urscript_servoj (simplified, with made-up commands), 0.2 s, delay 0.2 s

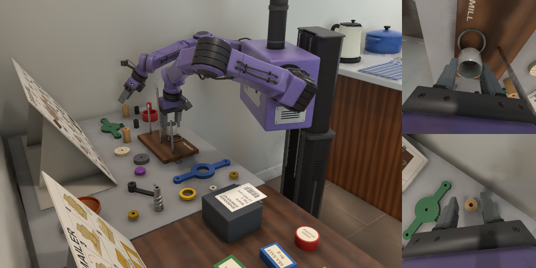R joints 97 63 77 104 -101 -81 -85, 618 -344 93, 57 -23 -79, -37 -93 0, 45. L joints 119 12 62 104 -53 -62 31, 430 -58 70, 9 -20 -98, 92 39 0, 47. Torso joints 645. Base. Camera 489 1142 613, -13 -89 -44, -99 16 -2
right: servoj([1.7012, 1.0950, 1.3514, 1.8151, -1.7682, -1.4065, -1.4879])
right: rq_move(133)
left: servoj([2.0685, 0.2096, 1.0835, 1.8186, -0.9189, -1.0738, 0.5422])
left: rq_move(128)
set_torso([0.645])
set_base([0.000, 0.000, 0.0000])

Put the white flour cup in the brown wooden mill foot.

right: servoj([1.7013, 1.0952, 1.3515, 1.8144, -1.7678, -1.4060, -1.4888])
left: servoj([2.0875, 0.2695, 1.0532, 1.9099, -0.9660, -1.0383, 0.5580])
left: rq_move(155)
set_base([0.000, 0.000, 0.0001])
